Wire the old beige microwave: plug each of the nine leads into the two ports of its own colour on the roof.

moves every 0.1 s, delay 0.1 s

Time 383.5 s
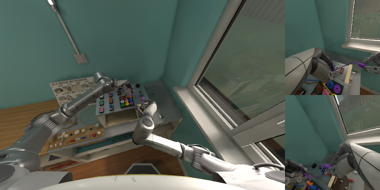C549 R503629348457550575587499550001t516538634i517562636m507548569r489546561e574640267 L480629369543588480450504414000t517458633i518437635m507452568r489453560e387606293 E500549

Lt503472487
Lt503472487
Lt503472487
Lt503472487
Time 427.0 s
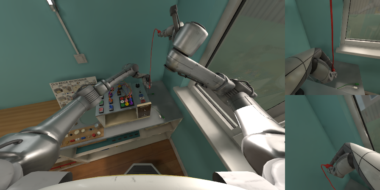C549 R525538386442539572572484567000t517540634i517563635m507548569r489547560e602577319 L515640398538584462431499428000t517460633i518438635m507453572r489456563e431590324 E500549

R497512489500501501500 L490494495501499500500t503472487m500500497
R495524482501503503500 L481489493501498501500t503472487m500499498r500499498
R493534476501504504500e496530489 L474485490500497501500t503472487m500499498r500498499
R492540472501504504500t500508498e496533486 L470483489500496500500t503472487m500499499
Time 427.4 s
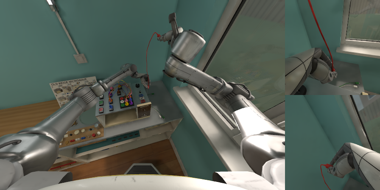C549 R524545381443537573575486565000t517540634i517563635m507548569r489547560e601586316 L509637396538585464432499426000t517459633i518438635m507452569r489454560e421591322 E500549

R492542470500504504500t501510497i502490497e494535484 L469484489501496500500t503472487e466497492
R492544469500504504500t501512496i502488496m500500499e492537481 L469483489500497500500t503472487
R493544470500504504500t501513495i502487495e487545476 L469483489500497500500t503472487
R493545471500504504500t501515495i502485495e477558466 L470485489500496501500t504472487
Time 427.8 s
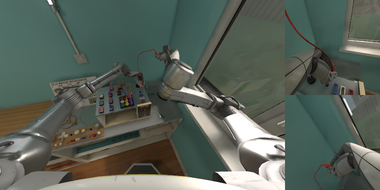C549 R521563369445533577579490560000t517540634i517563635m507548568r489547560e598602308 L496631393540585467437500423000t517459633i518438635m507452568r489453560e406590317 E500549

R492545470500504505500t501516495i503483494e469566454 L470488489500496501500t504472487
R492544470501505505500t501516494e467565443 L470491489500497500500t504472487
R493544470501505504500t501516494e474553441 L469496489500497500500t504472487
R493544471500505504500t501516494e487537448 L469500489500496501500t504472487
